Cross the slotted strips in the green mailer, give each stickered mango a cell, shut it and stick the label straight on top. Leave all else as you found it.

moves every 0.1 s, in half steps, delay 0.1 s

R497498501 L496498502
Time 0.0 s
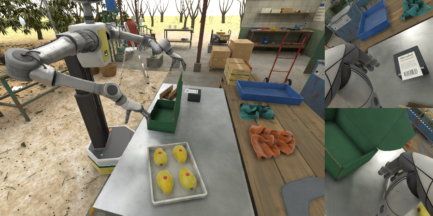C533 R460632422500600500600500509104t509490633i525612635m507613635r489613631e356546403 L528608570500600500400500491104t509510633i525388635m507387635r489387631e460562648

hold
Lr499511501
R498496503 L499498502r499545493
Li501500500r500564468
Lr501555443
Lr502526449
hold
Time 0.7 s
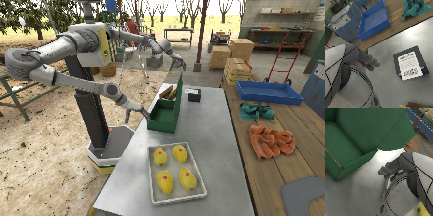C533 R460632423500600500600500509104t509490633i525612635m507613635r489613631e356546403 L529608570500600500400500491104t509510633i526388635m507387635r489456589e460562647

Lr500500492
Lr500500497
hold
Re504500498 Le502502497
Re504502498 L496496502e504506498
Re504502498 Le504510498
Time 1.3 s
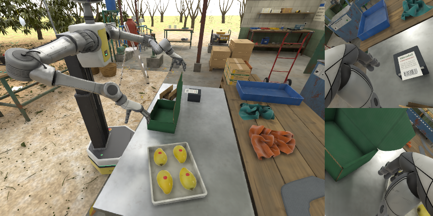C533 R460632423500600500600500509104t509490633i525612635m507613635r489613631e356546403 L529608570500600500400500491104t509510633i526388635m507387635r489456571e460562648

R497496501e503500499 Le504512498
Re503502499 Le507514497
Re501504498 Le507516497
R498496503e502506501 L499496502e507516497
Re500508500 Le507516497
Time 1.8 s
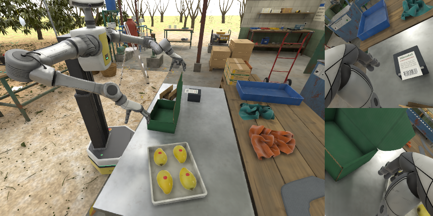C533 R460632422500600500600500509104t509490633i525612635m507613635r489613631e355547403 L528608570500600500400500491104t509510633i526388635m507387635r489456571e461566648

Re499512502 Le507520497
Re499514502 Le507518497
Re498516503 Le505518496
Re496520502 Le505518496
Re494528501 L497498501e505516496
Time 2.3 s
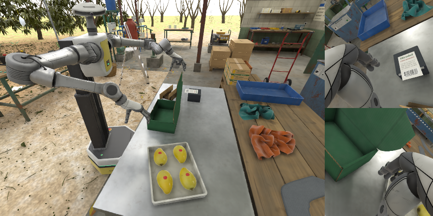C533 R460632423500600500600500509104t509490633i525612635m507613635r489613631e353551404 L529608570500600500400500491104t509510633i526388635m507387635r489456571e463571648

R497500501e494532501 Le503514495
Re496530500 Le503512495
Re497524501 L496500502e502510497
Le503510495
R498500503
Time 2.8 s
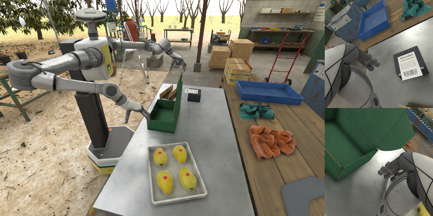C533 R460632422500600500600500509104t509490633i525612635m507613635r489613631e350559405 L528608570500600500400500491104t509510633i526388635m507387635r489456571e463574647

hold
hold
R497498501
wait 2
L490512505494510501500t501495501i500504501m500503500
L478528510489522503500t501492501i500507501m500507500
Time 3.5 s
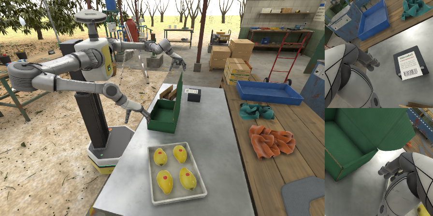C533 R460632422500600500600500509104t509490633i525612635m507613635r489613631e350559405 L528608570500600500400500491104t509510633i526388635m507387635r489456571e463575649

L464546516482536506500t502489500i500510500m500510500
L455556519478546505500t502489500i500510500m500511500
L450564520472552506500t502490500i500510500m500511500
L448566519472554506500t502491500i500510500m500511500
L452566517474554507500t502490500i500510500m500511500
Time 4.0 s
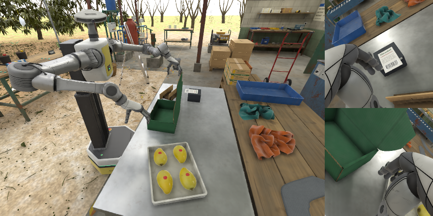C533 R460632423500600500600500509104t509490633i525612635m507613635r489613631e350559405 L518622573492598484404497529075t511494634i526403636m506402635r489456571e451588667

L456560515477548507500t502489500i500510500m500511500
L465546511480536506500t502490500i500510500m500511500
L475532510485526505500t502490500i500511500m500511500e480512521
L487514506492514502500t501491500i500511500m500511500e494500510
L495504504t501491500i500511500m500511500
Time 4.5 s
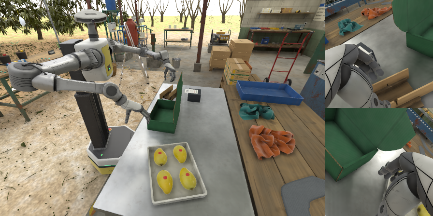C533 R460632423500600500600500509104t509490633i525612635m507613635r489613631e350559405 L509634576480594473420500560044t514479634i526419636m506420635r489456571e444593675

Lt501491501i500506500m500505500
Lt500498500i500506500m500505500
Lt500497500
Lt500497499i500503499m500502499
L496498502t501487497i499506498m500505498r500500498
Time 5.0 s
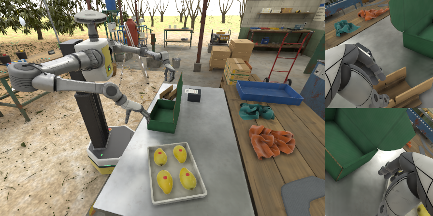C533 R460632423500600500600500509104t509490633i525612635m507613635r489613631e350559405 L509634576480594472420500560026t515471634i526430636m506429635r489456571e443593675

Lt500498500i500500499m500501500r501500500
L496498502t500497499i500502500m500502500r500500499
Lt499505501i500497501m500498501r500500501
hold
hold
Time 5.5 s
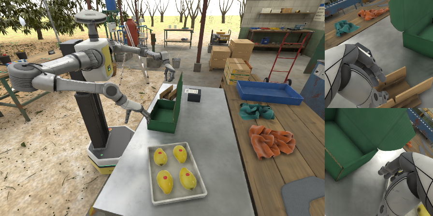C533 R460632423500600500600500509104t509490633i525612635m507613635r489613631e350559405 L508634576480594472420500560020t516467633i525431635m506431635r489456571e443593675

L497518501t500501501
L497540501
L497562501
L497572501
L497576501
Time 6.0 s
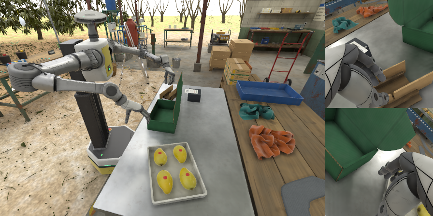C533 R460632423500600500600500509104t509490633i525612635m507613635r489613631e350559405 L508646576479594473420500560022t515468634i525430635m506430635r489456571e442600674

L497570501
L499554502
L499536502
L496518502
hold
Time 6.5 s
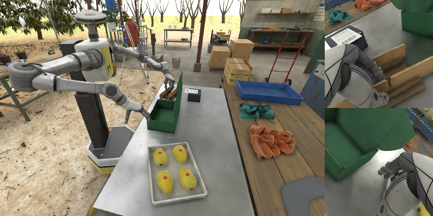C533 R460632423500600500600500509104t509490633i525612635m507613635r489613631e350559405 L508659576479594472420500560022t515468634i525430635m506430635r489456571e440607671

hold
Lt500498500i500501500m500501500
L499498502t501494500i500505500m500504500
hold
Lt501495500i500505500m500504500
Lt501495500i500505500m500505500
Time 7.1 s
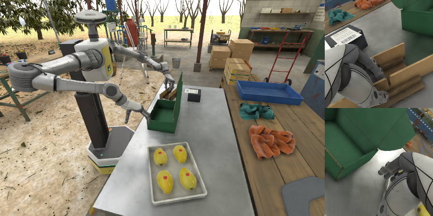C533 R460632423500600500600500509104t509490633i525612635m507613635r489613631e350559405 L508659576480594472420500560013t516463634i525435635m506434635r489456571e440607672

Lt501496500i500505500
Lt501496500i500505500m500505500
Lt501496500i500505500m500505500
Lt501495500m500505500
Lt500500499i500500499m500505500
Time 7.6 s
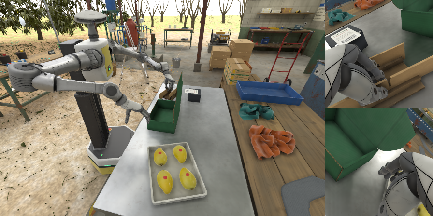C533 R460632423500600500600500509104t509490633i525612635m507613635r489613631e350559405 L508659576480594472420500560002t517459635i526440636m506441635r489456571e440607672

Lt501495498i499504498m500501499
Lt501488496i499507498m500503498r500500498
Lt502482493i498509497m500505496r500500497
Lt502481493i498510496m500507496r500500497
Lt502482493i498510496r500500497
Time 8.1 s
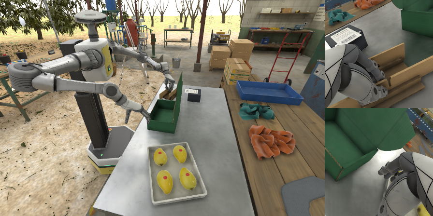C533 R460632423500600500600500509104t509490633i525612635m507613635r489613631e350559405 L508659576480594472420500560000t517457634i526441636m507442635r489456569e440607672

Lt502483494r500500497
Lt502483494r500500497
Lt502483494r500500497
Lt502483494r500499497
L497496501t502483494r500499497
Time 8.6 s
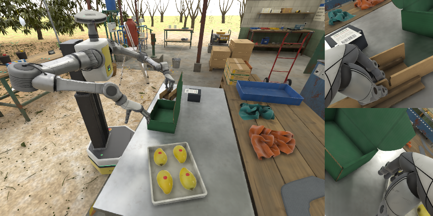C533 R460632423500600500600500509104t509490633i525612635m507613635r489613631e350559405 L508659576480594472420500560000t517457634i526441636m507442635r489456565e440607672

L497476501t502483494r500499497
L498452499t502483493r500499498
L499436494t502483493r500499498
L497432486t502483494r500498499
L496426465500496500500t502483494
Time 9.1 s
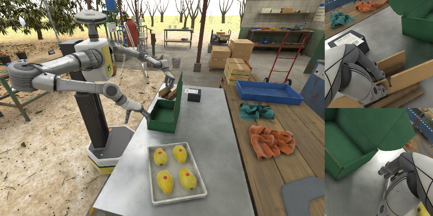C533 R460632423500600500600500509104t509490633i525612635m507613635r489613631e350559405 L508649575480594472420501560000t517457634i526442636m507442635r489454561e442602672

L494424437500494500500t502483494
L491428408500492500500e549478443
L492436387500490500500
L489454373500488500500
L490472369500486500500
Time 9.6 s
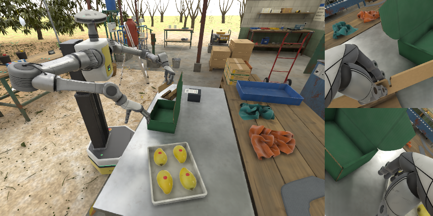C533 R460632422500600500600500509104t509490633i525612635m507613635r489613631e350559405 L507632553482594471416500554000t517457634i526442636m507442635r489453560e454598656

L489480366498486499500
L490480364498486499500
L490480364498486499500
L487484365499486497500e523492368
L487492365499486497500e514490367
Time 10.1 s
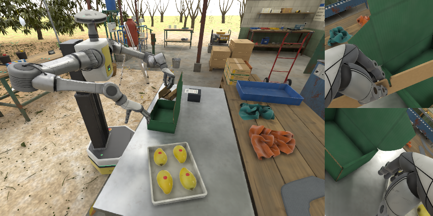C533 R460632422500600500600500509104t509490633i525612635m507613635r489613631e350559405 L505627517485594469410499543000t517457634i526442636m507442635r489453560e463599624

L489502366499486497500e502494365
L492522377498486499500e490504372
L491536393498488499500e481510387
L492538422498492499500e485500418
L496530450499494497500e492486448
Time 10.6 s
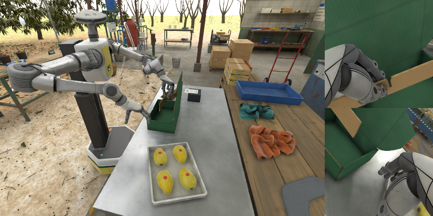C533 R460632422500600500600500509104t509490633i525612635m507613635r489613631e350559405 L503631485488594468406499533000t517457634i526442636m507442635r489453560e461598594

L498516480e499486476
hold
hold
hold
L499498502
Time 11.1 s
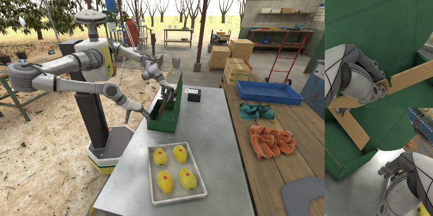C533 R460632423500600500600500509104t509490633i525612635m507613635r489613631e350559405 L503634480490594468405500531000t517457634i526442636m507442635r489453560e461596592

hold
L497514501498496499500e499498497
L494540501498488499500e499496497
L496566502498484499500e500494493
L494584501498488499500e500490488
L496586502e501488484
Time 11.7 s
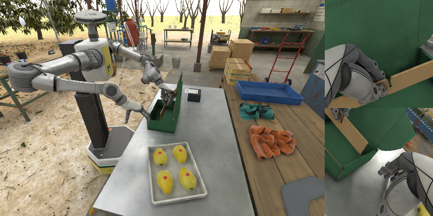C533 R460632423500600500600500509104t509490633i525612635m507613635r489613631e350559405 L503645480493594466403501524000t517457634i526442636m507442635r489453560e461595591

L498576503e499488483
L498556503e498494480
L498532503e497500486
L496512502t502491497i498505498m499504498
L497502501t500499500i500501500m500501500
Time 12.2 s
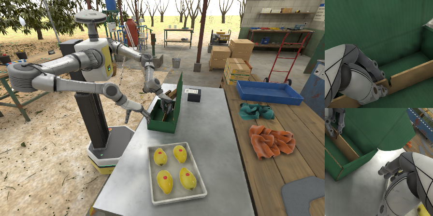C533 R460632422500600500600500509104t509490633i525612635m507613635r489613631e350559405 L503660480494594466403502522000t517457634i526442636m507442635r489453560e461593589

Lt500501500i500499500m500499500
Lt500501500
Li500499500m500499500
Lt500501500i500498500m500498500
Lt499505500i500494500m500495500
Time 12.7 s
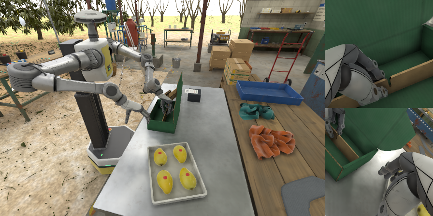C533 R460632422500600500600500509104t509490633i525612635m507613635r489613631e351559405 L503661480493594466403501522003t517459635i527440636m507440635r489453560e461594589

Lt499509499i500491499m500491500r500502505
Lm500493500
L498498503t499505500i499496500r500501506
Lr500501506
Lm499500500r500501505
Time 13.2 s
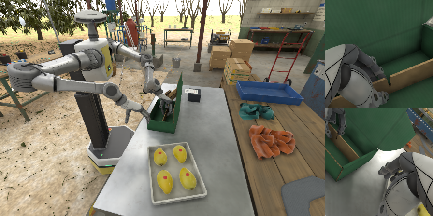C533 R460632422500600500600500509104t509490633i525612635m507613635r489613631e350559405 L502661480493594466403501522020t516468634i526431635m507431635r489455566e461594589

Lr500502504
Lr500500502
Lr500501502
Lr500500502
hold
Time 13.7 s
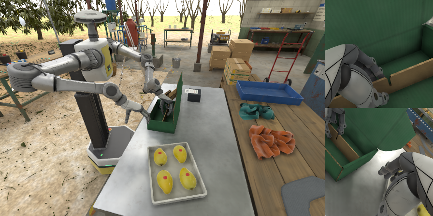C533 R460632422500600500600500509104t509490633i525612635m507613635r489613631e351559405 L503661480494594466403502522021t515468635i525431635m506431635r489457571e461594589

hold
Rr500491501
Rr499460495
Ri501500500r500434467
Rr500443446
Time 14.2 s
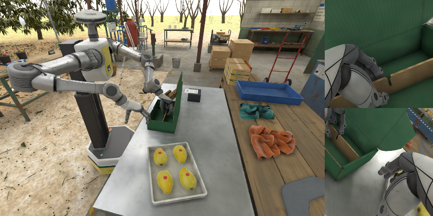C533 R460632423500600500600500509104t509490633i525612635m507613635r488587631e351559405 L503660480494594466403502523021t515468635i525431635m506431635r489457571e461594589

Rr502471450
Rr501494473
hold
Rr500500495
R499496509498494499500t501505501i500496501m500497500e503506499 L497484501e504482493
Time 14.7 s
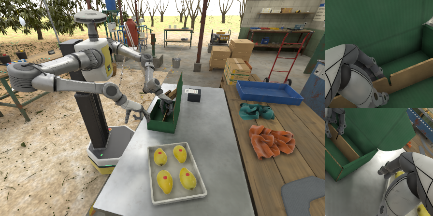C533 R460632423500600500600500509104t509490633i526612635m507613635r489543575e351559405 L503660480494594466403502523021t515468635i525431635m506431635r489457571e461594589

R499494521499484497500t501509501i500493501m500493500e501516498 L497458501e514452492
R499492535499470494500t502511500i500490500m500490500e501524498 L497432505e520434503
R501490552498456492500t502510500i500490500m500489500e504528498 L497414512r500500499e519432514
R500488564499446490500t502509500i500491499m500489500e508540495 L498418534500500500500
R503488568499442490500t502510500i500491500m500489500e515550495 L496440563
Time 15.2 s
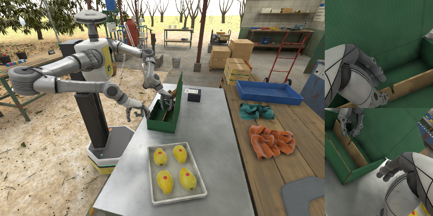C533 R461631431504600499594496533082t511503634i526600636m506601635r489543572e350566404 L502646482494594465403502522021t515468635i525431635m506431635r489457572e465579593

R503488568499440490500t502511500i500490500m500489500e524560496 L495462596
R503488570499440490500t502511500i500489500m500489500e532542494 L495474622500498500500e514490617
R503486570499440490500t502510500i500489500m500489500 L493476640e505498635
R502488569499440490500t502509500i500489500m500489500 L492478646502500501500e496492639
R503488568499440490500t501509500i500489500m500489500 L491478647502500501500e488480634
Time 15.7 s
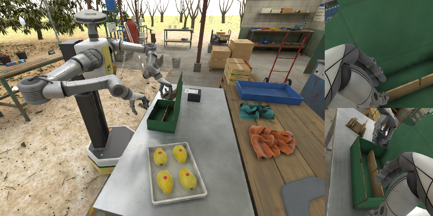C533 R462628448513599502563490577050t513518634i526584636m506584635r489543572e359573403 L502637510495594465402503521020t515468635i525431635m506431635r489457571e468575625

R502488565499440490500t501509500i500489500m500489500 L492480646e477472636
R502488565499440490500t501509500i500494500m500495500 L492480646502500501500e465474636
R504488566499440490500t500502500i500494500m500495500 L493478648502498501500e455470630
R504488566499442490500t500503500i500497500m500497500e580480496 L493476648501496498500e445468626
R504488566499442490500t500499500i500499500m500499500e583492500 L491480647502494497500e437470621
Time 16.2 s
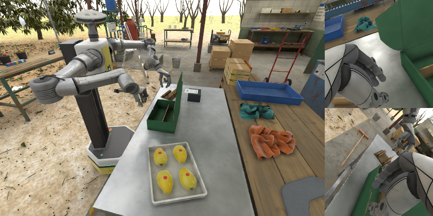C533 R464626465520597510513487598027t515529634i526571636m506572635r489543572e376569401 L500631547496594466402503519020t515468635i525431635m506431635r489457571e458568660

R502490565499440490500t501510498i499495498m500496498r500500498 L488482648503492495500e427474614
R505484564499440490500t500501500i500499500m500499500r500500499 L492474646504490493500e419470608
R503488563499442490500t500501500i500499500m500499500 L491480647504486493500e411478602
R504488566497442489500t500508498i500496499m500495499r500501499 L489480646504482490500e404478594
R507488568497440489500t500500501i500501500m501500500r500500501 L487476645505480489500e400476581
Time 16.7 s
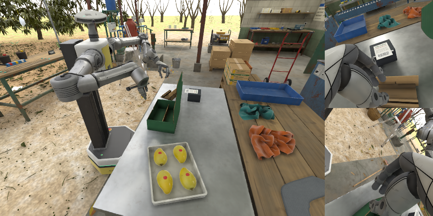C533 R466624483521596520460490591021t515532634i526569635m506569635r489543571e399575403 L499626585506595468401509510020t515468635i525431635m506431635r489457571e436561688

R511488573499440490500t500499501 L487480645505480489500e396476572
R525492584499444490500m500503501 L490480645505480489500
R545498601499450490500 L490478645505482489500
R563506615498460492500 L490480642504482490500
R578510617499474494500e637544606 L492480634504482490500
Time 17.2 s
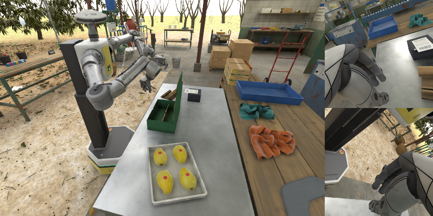C533 R473623505517594528420496560021t515532634i525569635m507569635r489543572e432594420 L497620623521594474402520493020t515468635i525431635m506431635r489457571e407555705

R583514613499486497500e618526606 L491482612504484490500
R588518609499494497500e602522608 L493486580504488493500
R590518605500496496500 L495492546502492497500
R590518605502496497500 L497496520
R590518605502496497500 L498498503
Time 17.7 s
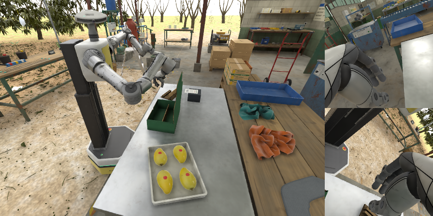C533 R496628535515595529413499550021t515532634i525569635m507569635r489543572e459599450 L496617645529593479405526483020t515468635i525431635m506431635r489457571e393551708

R590520605502498497500
R588518602500498496500
R584518597500498496500
R571514579502498497500
R551510555502500497500
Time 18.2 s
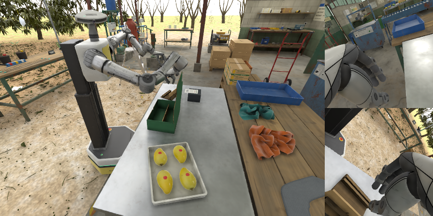C533 R518633562514595529411499545021t515532634i525569635m507569635r489543572e473596483 L496617645529593479405526483020t515468635i525431635m506431635r489457571e393551708

R530506528
R514502508
R504498498502502497500
hold
hold
